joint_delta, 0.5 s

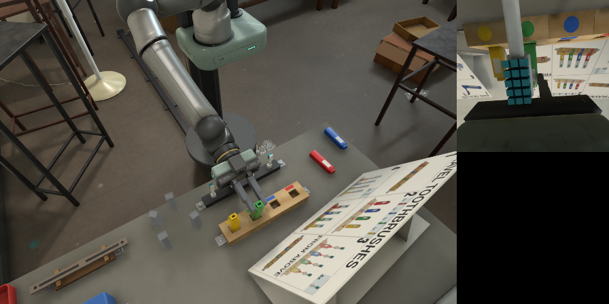R joints 60 69 49 89 -34 -26 -24, 761 -268 98, 97 0 -25, 0 100 0, 21. Torso joints 498. Camera 1018 -453 688, -56 27 -78, 50 87 -6

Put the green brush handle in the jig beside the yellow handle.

R476456455506561575503479
